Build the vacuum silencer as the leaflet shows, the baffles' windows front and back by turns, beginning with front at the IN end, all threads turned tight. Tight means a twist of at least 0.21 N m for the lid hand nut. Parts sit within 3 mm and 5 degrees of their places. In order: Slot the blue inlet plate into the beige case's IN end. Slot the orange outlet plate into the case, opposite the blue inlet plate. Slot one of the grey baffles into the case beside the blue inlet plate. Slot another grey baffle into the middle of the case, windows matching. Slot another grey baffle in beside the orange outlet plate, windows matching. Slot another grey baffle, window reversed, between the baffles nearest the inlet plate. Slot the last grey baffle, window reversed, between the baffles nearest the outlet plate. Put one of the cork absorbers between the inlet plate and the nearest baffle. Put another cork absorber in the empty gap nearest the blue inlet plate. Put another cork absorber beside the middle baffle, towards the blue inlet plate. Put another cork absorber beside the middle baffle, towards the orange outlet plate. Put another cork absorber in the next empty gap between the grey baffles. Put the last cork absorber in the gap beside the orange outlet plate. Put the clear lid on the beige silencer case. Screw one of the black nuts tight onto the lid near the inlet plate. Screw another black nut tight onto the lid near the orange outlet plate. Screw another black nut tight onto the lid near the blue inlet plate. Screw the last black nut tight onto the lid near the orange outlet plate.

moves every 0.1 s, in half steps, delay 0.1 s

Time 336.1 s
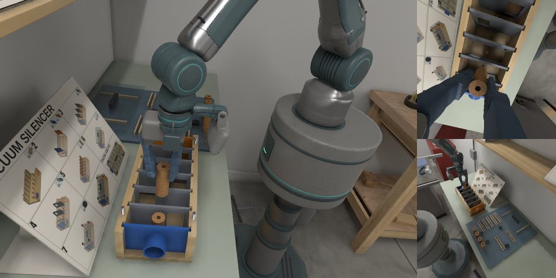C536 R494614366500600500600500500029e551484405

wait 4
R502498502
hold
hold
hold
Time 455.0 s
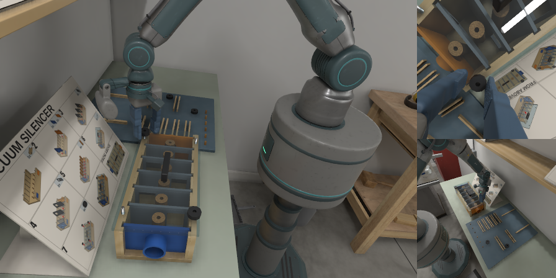C536 R467628420500600501426501433038e531493430

R517498493500378500500
R519498497500378500500
R521498502499378498500
R520498507500378498500
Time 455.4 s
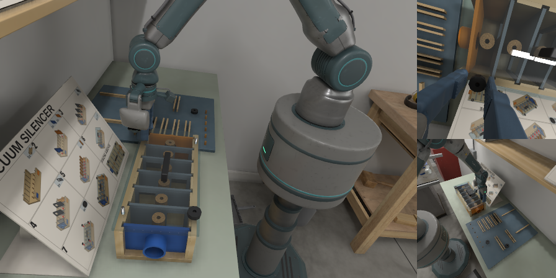C536 R471628418500600500504500400038e532492429

R519498509500378500500
R516498513500376500500
R514498515500376500500
R511498517501378499500
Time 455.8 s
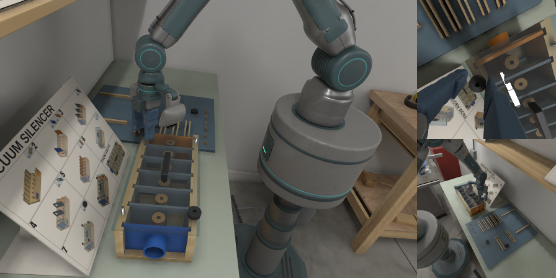C536 R474628420500600500580500440038e534490430

R506498519502378499500
R502498520500378500500
R500498520500378500500
R495496520500378500500
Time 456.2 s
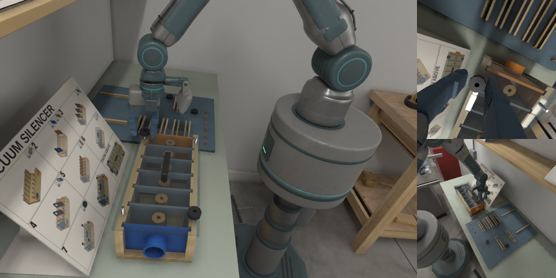C536 R474628424500600500597500523038e534490432

R492496516502376501500
R490498512502380501500
R489498505501402501500
R490498499500430500485
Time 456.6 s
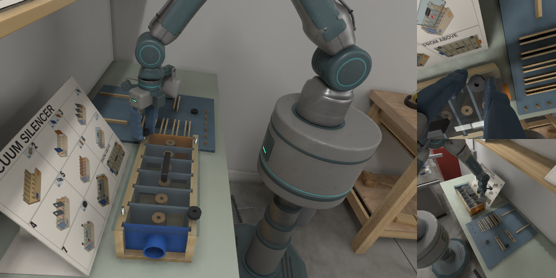C536 R472628426500600500545500589038e533490434

R497496497500462500500
R500496500500486500500
hold
hold
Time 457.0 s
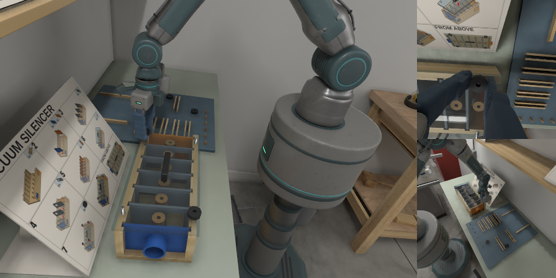C536 R471628426500600500523500597030e532491434

hold
R502496500500500502490
R502496500500504502500
R504496499498526500500
R508496498498554500500
R512496497498586501500
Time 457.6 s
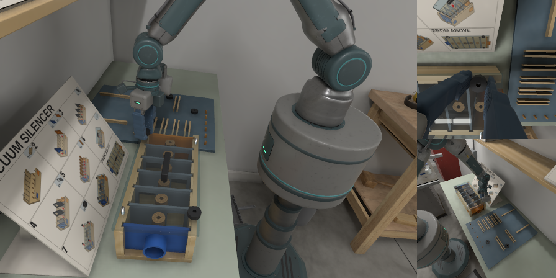C536 R472628426500600500534500594030e533491433

R512496493498608501500
R511496491498618501500
R509496489499620501500
R505496489497620501500
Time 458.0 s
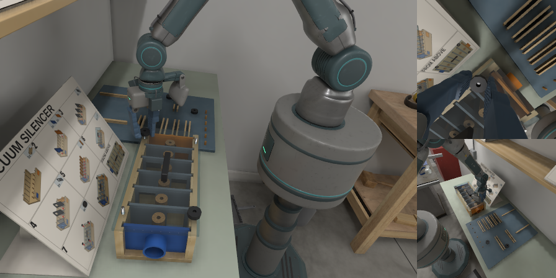C536 R474628424500600501590500544030e534490432

R502496488497620501500
R497496490498620500500
R495496490498620500500
R493496492499620502500
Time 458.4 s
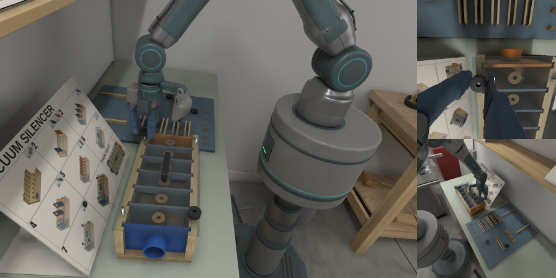C536 R474628421501600501592500461030e534490431

R490496494498620501500
R489496496498620501500
R488496499499620502500
R488496503499620502500
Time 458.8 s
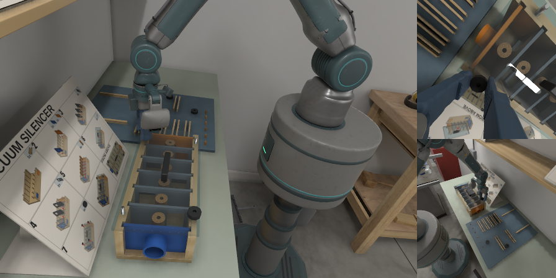C536 R471629419501600501530500405030e532492430

R489496506500620502500
R490496510500620502500
R491496512500620502500
R493496514501620502500
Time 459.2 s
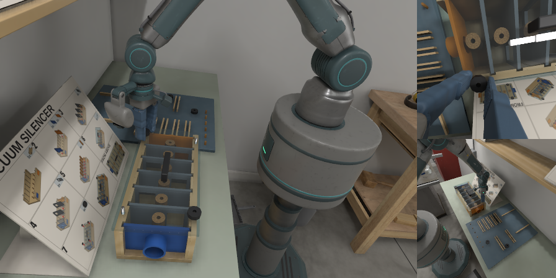C536 R468629419501600500447501415030e531493430

R497494515500620503500
R499494517500620503500
R501494519502620501500
R505496518500620500500
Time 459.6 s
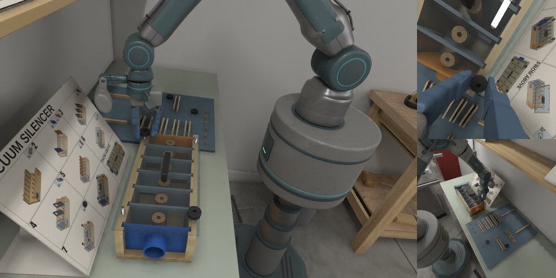C536 R467629422500600499401500485030e531493431

R509494516500620500500
R511494516500620500500
R514494514502616499500
R514494510502600499500
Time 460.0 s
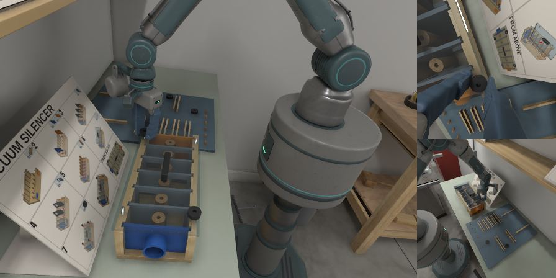C536 R467629425499600499425500566030e531493433

R513494507500576497510
R509494504500542500508
R505494503500514500500
R504496500
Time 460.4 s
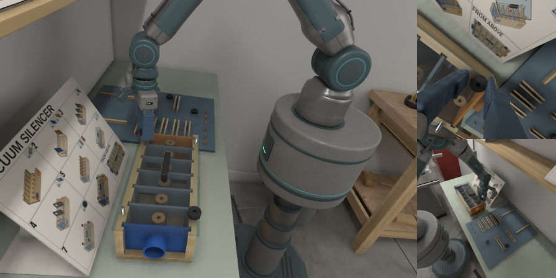C536 R469628426499600500462500592040e532492434

R503498499501496498500
R499498502501484498500
R497498503500466500500
R491498500500430500500
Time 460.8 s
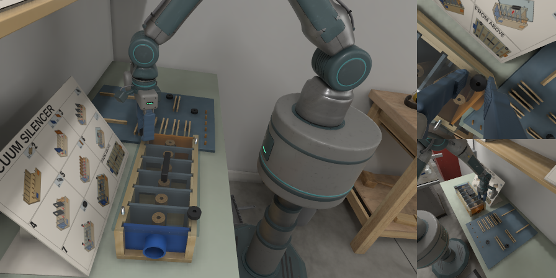C536 R468628426500600500455500589038e532492433

R491498492500396500500
R493498487500380500500
R494498484500378500500
R498498483500378500500
